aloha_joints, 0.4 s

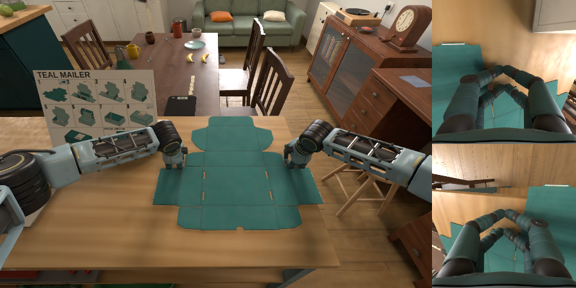R joints 70 48 -90 83 60 -58 -137, 596 -282 16, 38 -5 -92, -93 -3 -38, 0, tips 19 -5 130, 19 8 131, -19 5 130, -19 -7 130. L joints 71 30 -92 81 54 -66 -121, 592 148 16, 37 6 -93, 93 -1 37, 0, tips 19 5 130, 19 -8 130, -19 -5 129, -19 7 130. Torso joints 735. Base. Head 0 47. Camera 133 0 595, 68 0 -73, 0 -100 0
[1.242, 0.530, -1.611, 1.407, 0.946, -1.156, -2.105, 0.00, 0.019, 0.005, 0.130, 0.019, -0.008, 0.130, -0.019, -0.005, 0.129, -0.019, 0.007, 0.130, 1.220, 0.841, -1.576, 1.451, 1.042, -1.014, -2.387, 0.00, 0.019, -0.005, 0.130, 0.019, 0.008, 0.131, -0.019, 0.005, 0.130, -0.019, -0.007, 0.130, 0.735, 0.000, 0.000, 0.000, 0.002, 0.819]

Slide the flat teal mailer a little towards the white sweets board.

[1.240, 0.500, -1.611, 1.385, 0.945, -1.162, -2.099, 0.00, 0.019, 0.003, 0.130, 0.019, -0.005, 0.129, -0.019, -0.003, 0.129, -0.019, 0.004, 0.129, 1.218, 0.818, -1.577, 1.445, 1.033, -1.023, -2.370, 0.00, 0.019, -0.003, 0.130, 0.019, 0.005, 0.129, -0.019, 0.004, 0.129, -0.019, -0.003, 0.129, 0.735, 0.000, 0.000, 0.000, 0.001, 0.819]
